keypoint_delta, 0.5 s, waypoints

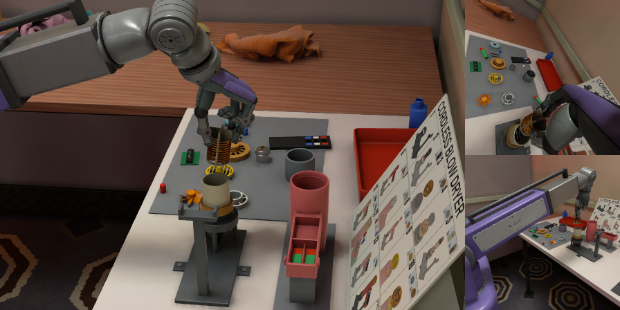R -38 589 1114, -12 99 -8, 82 14 55, 31, tips 15 22 122, 24 69 123, 6 67 123, -8 28 65, -17 31 57. Base. Camera 795, -2 49 87, 100 4 0

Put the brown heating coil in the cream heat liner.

R493518491510501505486499491t501514497i499493499m500493497r500500500l501500502 B500500501
